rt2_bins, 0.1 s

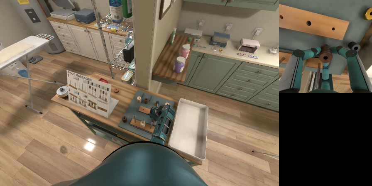R 485 -66 53, 0 0 -100, -56 -83 0, 31, tips 0 -23 152, 21 12 152, -21 12 152. Base. Camera 104 9 886, 60 7 -79, 12 -99 0

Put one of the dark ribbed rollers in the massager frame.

0 128 128 137 128 128 128 227 128 128 128 128 128 128 128 128 128 128 128 128
